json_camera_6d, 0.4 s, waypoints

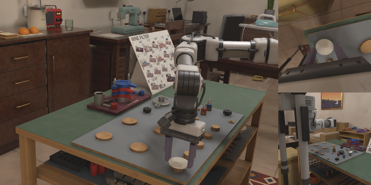R 112 188 927, -6 95 31, -86 -21 47, 57. Base. Camera 497, 6 -95 -31
{"arm": {"position": [0.112, 0.188, 0.927], "rotation": [-0.507, 0.236, -0.829, -0.860, -0.207, 0.467], "gripper": 0.057}, "base": [0.000, 0.000, 0.000]}

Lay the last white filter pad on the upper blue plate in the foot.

{"arm": {"position": [0.097, 0.123, 0.960], "rotation": [-0.507, 0.235, -0.829, -0.860, -0.207, 0.466], "gripper": 0.055}, "base": [0.000, 0.000, 0.000]}
